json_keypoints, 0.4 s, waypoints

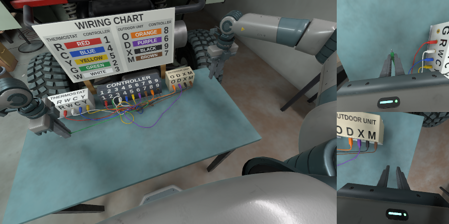R 612 -444 131, 0 0 -100, 0 -100 0, 25. L 530 309 77, 0 0 -100, 100 7 0, 11. Base. Camera 125 -24 636, 55 -18 -82, -32 -95 0
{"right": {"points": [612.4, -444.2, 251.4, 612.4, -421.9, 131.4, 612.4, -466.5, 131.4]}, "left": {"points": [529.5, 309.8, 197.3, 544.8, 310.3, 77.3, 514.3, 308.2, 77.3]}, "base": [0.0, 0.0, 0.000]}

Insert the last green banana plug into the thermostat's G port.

{"right": {"points": [612.3, -443.9, 251.6, 612.3, -421.6, 131.6, 612.3, -466.2, 131.6]}, "left": {"points": [534.7, 320.9, 196.7, 544.9, 321.9, 76.7, 524.9, 320.9, 76.7]}, "base": [0.2, 0.0, 0.000]}
